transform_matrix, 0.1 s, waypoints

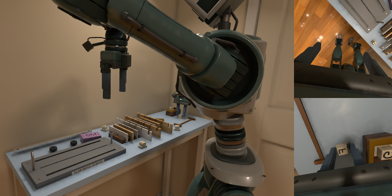R 182 -612 27, 4 7 -100, 90 -43 0, 38. L 340 137 300, 0 0 -100, 0 -100 0, 110. Base. Camera 97 696 414, 24 -95 -21, -97 -25 4
right matrix: 0.426 0.904 0.035 0.182 0.901 -0.428 0.074 -0.612 0.081 0.000 -0.997 0.027; gripper: 0.038
left matrix: 1.000 0.002 0.005 0.340 0.002 -1.000 -0.004 0.137 0.005 0.004 -1.000 0.300; gripper: 0.110
base: 0.000 0.000 0.000

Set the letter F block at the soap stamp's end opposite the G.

right matrix: 0.426 0.904 0.035 0.182 0.901 -0.428 0.072 -0.612 0.080 0.001 -0.997 0.025
left matrix: 1.000 0.002 0.001 0.340 0.002 -1.000 0.000 0.137 0.001 0.000 -1.000 0.300
base: -0.001 0.000 0.000
